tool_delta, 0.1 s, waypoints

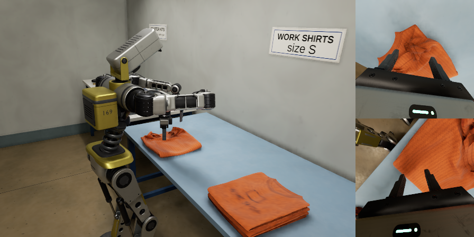R -65 612 1379, 0 100 0, -5 0 100, 50. L -5 600 1645, -1 100 0, 87 1 -50, 80. Base. Camera 724, 1 34 94, 100 -2 0

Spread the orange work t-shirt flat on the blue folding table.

R501502500500500499500 L500500500500500499500 B500500500
